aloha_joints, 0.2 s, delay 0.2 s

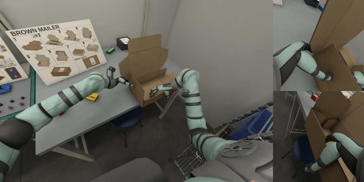R joints 22 27 24 109 116 -137 14, 434 -321 815, -11 12 -99, 62 78 3, 81, tips 13 -6 103, 18 89 104, 3 89 105. L joints 75 20 -61 75 86 -40 98, 541 -179 884, -34 -89 -31, -87 17 47, 78, tips 11 5 104, 17 -84 105, 4 -87 105. Torso joints 183. Base. Head -22 40. Camera 172 -32 1296, 57 -29 -77, -37 -93 7
[1.303, 0.354, -1.059, 1.318, 1.504, -0.700, 1.719, 0.96, 0.011, 0.005, 0.104, 0.017, -0.084, 0.105, 0.004, -0.087, 0.105, 0.381, 0.470, 0.426, 1.896, 2.026, -2.393, 0.240, 1.00, 0.013, -0.006, 0.103, 0.018, 0.089, 0.104, 0.003, 0.089, 0.105, 0.183, 0.000, 0.000, 0.000, -0.384, 0.697]

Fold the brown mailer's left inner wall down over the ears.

[1.227, 0.317, -1.024, 1.403, 1.096, -0.673, 2.244, 0.95, 0.013, 0.003, 0.106, 0.017, -0.082, 0.106, 0.004, -0.086, 0.106, 0.388, 0.473, 0.403, 1.876, 2.005, -2.402, 0.253, 1.00, 0.013, -0.006, 0.103, 0.018, 0.088, 0.105, -0.001, 0.096, 0.106, 0.183, 0.000, 0.000, 0.000, -0.385, 0.697]
